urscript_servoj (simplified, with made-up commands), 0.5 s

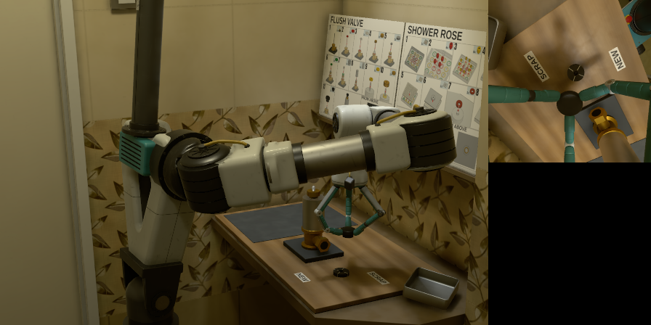R joints 111 38 -104 107 -81 82 135, 480 -84 90, 0 0 -100, -35 94 0, 29, tips 0 -20 167, 18 10 167, -19 11 167. Torso joints 267. Camera -503 -1278 727, 49 83 -27, 86 -51 -2
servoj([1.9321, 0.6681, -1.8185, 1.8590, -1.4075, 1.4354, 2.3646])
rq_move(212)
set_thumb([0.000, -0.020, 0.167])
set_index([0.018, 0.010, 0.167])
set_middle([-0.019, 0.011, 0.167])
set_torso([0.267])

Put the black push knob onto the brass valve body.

servoj([2.0160, 0.4126, -1.7323, 1.6904, -1.2636, 1.5182, 2.4526])
rq_move(233)
set_thumb([0.000, -0.014, 0.165])
set_index([0.011, 0.006, 0.164])
set_middle([-0.012, 0.007, 0.164])
set_torso([0.271])
